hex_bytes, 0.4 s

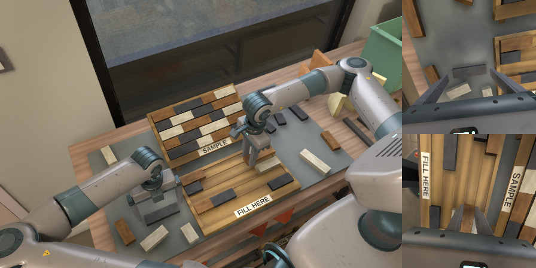R 155 881 621, 0 100 -1, -45 1 89, 33. L -153 891 434, 0 100 0, 90 0 43, 128. Base. Camera 957, -2 77 64, 100 2 0

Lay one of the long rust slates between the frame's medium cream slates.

7F9809885800800800FFA8007FD89F80080080000F800800800
